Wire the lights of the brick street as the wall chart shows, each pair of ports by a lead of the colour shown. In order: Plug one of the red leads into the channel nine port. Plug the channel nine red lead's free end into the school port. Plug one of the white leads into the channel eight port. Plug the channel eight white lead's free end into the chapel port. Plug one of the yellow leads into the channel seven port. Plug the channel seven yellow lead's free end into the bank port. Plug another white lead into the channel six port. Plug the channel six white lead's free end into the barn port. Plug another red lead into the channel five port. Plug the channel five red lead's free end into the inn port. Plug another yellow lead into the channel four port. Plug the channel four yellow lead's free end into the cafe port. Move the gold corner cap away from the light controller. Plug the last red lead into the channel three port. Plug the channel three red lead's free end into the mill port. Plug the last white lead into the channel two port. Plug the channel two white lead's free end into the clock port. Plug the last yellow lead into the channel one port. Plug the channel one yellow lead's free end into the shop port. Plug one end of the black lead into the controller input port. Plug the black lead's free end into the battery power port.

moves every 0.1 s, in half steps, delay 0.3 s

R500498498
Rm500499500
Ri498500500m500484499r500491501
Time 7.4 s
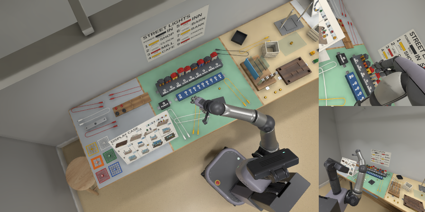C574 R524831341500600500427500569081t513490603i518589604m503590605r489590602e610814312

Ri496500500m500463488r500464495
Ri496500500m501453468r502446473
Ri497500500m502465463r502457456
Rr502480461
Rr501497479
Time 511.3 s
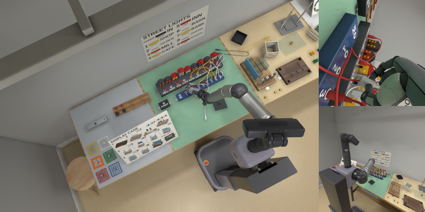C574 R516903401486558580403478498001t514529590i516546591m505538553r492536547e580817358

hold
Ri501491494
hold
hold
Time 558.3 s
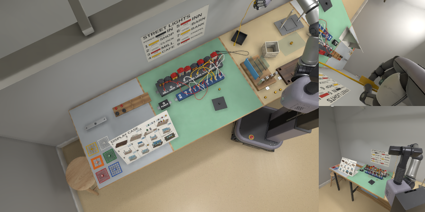C574 R602784476415550519477499403002t515528590i516546591m506538552r491537546e677777428

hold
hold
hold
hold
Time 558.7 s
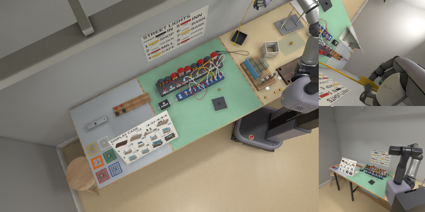C574 R602784476415550519477499403002t515528590i516546591m506538552r491537546e677777428

R500498490502494502500
R501500480502486504500
R504500464502474506500e500502504
R504500448502460510500e498502506
R505500432501448514500e498504510
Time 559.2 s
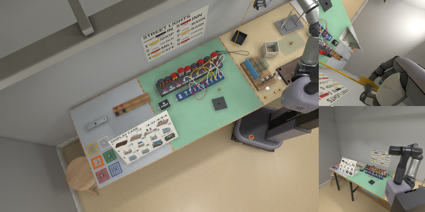C574 R602784475415549519478500402002t515528590i516546591m506538552r491537546e677777428

R506502420499438518500e499506514
R506502412497432518500t501511495i502490494r500499501e501510520
R506502406495430518500t501514493i503488492e503512524
R503502398495432514500t501516492i503487491e505514526
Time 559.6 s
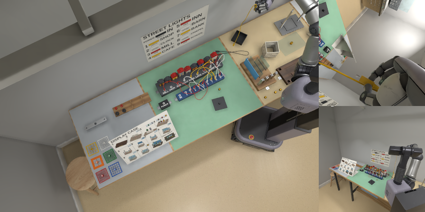C574 R603784468411545502497500400002t515528590i516546591m506538552r491537546e677777429

R497502392495434512500t502518490i503485489e505514526
R491502381496436508500t502517491i503485490e503514526
R488502373498440504500t503517490i504485489e499514524
R484502367500446500500t503519488i503483487e493514520
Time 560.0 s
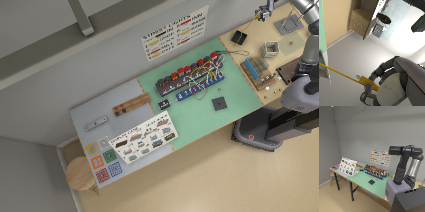C574 R604785452413536467535500406002t514528590i516546591m506538553r491536547e678779432

R484502361504450498500t504521487i504482485e485512515
R485502357508456494500e480508507
R487502355512462491500e472504501
R488500365515470489500e470502495
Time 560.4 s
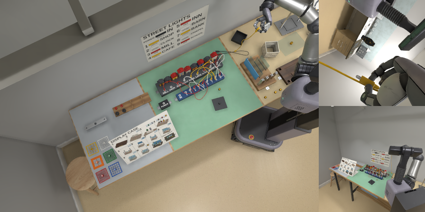C574 R602785431428532438565500424002t514528590i516546591m506538553r491536547e678781436

R492500379515476489500e468502491
R494500408512482491500e472502491
R497502436508488492500e478500493
R498500464t503517490i503484489r500501499e488500495
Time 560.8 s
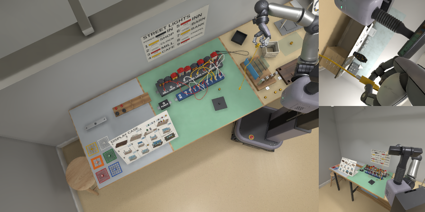C574 R601786408446539426581500441001t514528590i516546591m506538553r491536547e674782436

Rt502513493i502488492m500500499e494500498
Rt502509496i501491495
hold
hold
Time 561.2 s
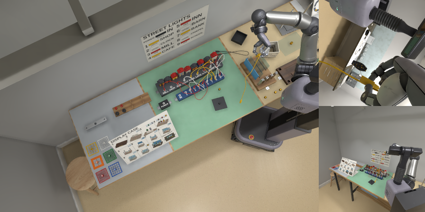C574 R600786396454546424585500448001t514528590i516546591m506538553r491536547e670782435

Rt503510495m500499501
hold
Rt505510495
hold
